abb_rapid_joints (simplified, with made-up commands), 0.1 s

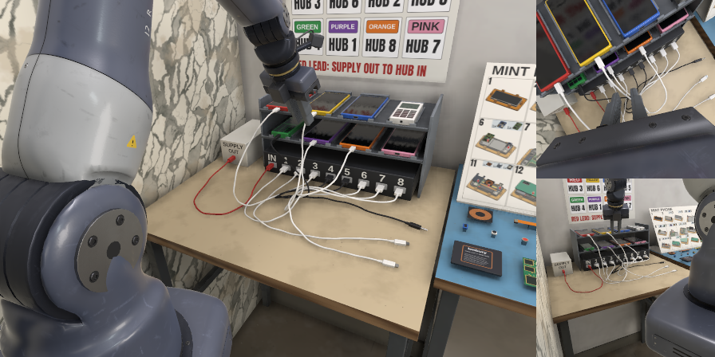R joints 18 37 84 -15 37 32, 578 -207 204, 32 -27 -91, -64 -77 0, 20. Torso joints 520. Base. Camera -161 -204 471, 87 10 -49, 7 -100 -7
MoveAbsJ [18.2,37.0,83.7,-15.2,37.0,31.9], v10, fine, tool0;
g_MoveTo 19.6;
Set_torso [519.9];
Set_base [0.0,0.0,0.0];

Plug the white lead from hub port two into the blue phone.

MoveAbsJ [19.5,36.6,87.6,-20.9,35.6,44.0], v300, fine, tool0;
g_MoveTo 21.9;
